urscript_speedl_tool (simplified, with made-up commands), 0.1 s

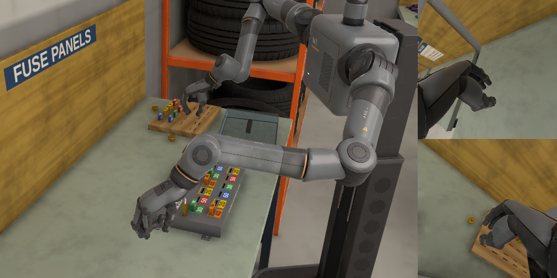R -20 748 1647, -3 100 1, -95 -3 29, 23, tips 17 27 123, 25 66 125, 6 67 125, -13 40 66. L -86 704 890, 1 100 -1, 94 -1 34, 30, tips 17 -24 124, 26 -70 125, 6 -70 124, -13 -40 67. Base. Camera 872, 2 46 89, 100 -5 0

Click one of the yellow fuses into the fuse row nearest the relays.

right: speedl(in_tool([-0.215, 0.101, 0.010, 0.05, 0.00, 0.02]), a=5)
right: rq_move(194)
right: set_thumb([0.000, 0.000, 0.000])
right: set_index([0.000, 0.000, 0.000])
right: set_middle([0.000, 0.000, 0.000])
right: set_ring([0.000, 0.000, 0.000])
left: speedl(in_tool([0.000, 0.000, 0.000, 0.00, 0.00, 0.00]), a=5)
left: rq_move(174)
left: set_thumb([0.000, 0.000, 0.000])
left: set_index([0.000, 0.000, 0.000])
left: set_middle([0.000, 0.000, 0.000])
left: set_ring([0.000, 0.000, 0.000])
set_base([0.000, 0.000, 0.00])
